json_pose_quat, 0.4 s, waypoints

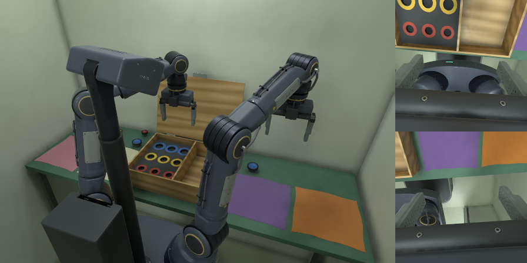R 343 -384 387, 0 0 -100, 0 -100 0, 110. L 378 11 346, 0 0 -100, 0 -100 0, 110. Base. Camera -417 -339 846, 80 27 -54, 32 -95 0
{"right": {"position": [0.343, -0.384, 0.387], "rotation": [0.002, -1.000, 0.000, 0.001], "gripper": 0.110}, "left": {"position": [0.378, 0.011, 0.346], "rotation": [0.002, -1.000, 0.000, 0.002], "gripper": 0.110}, "base": [0.000, 0.000, 0.000]}

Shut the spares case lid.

{"right": {"position": [0.342, -0.383, 0.388], "rotation": [0.000, -1.000, 0.000, 0.000]}, "left": {"position": [0.377, 0.013, 0.347], "rotation": [0.000, -1.000, 0.000, 0.000]}, "base": [0.004, -0.004, -0.012]}
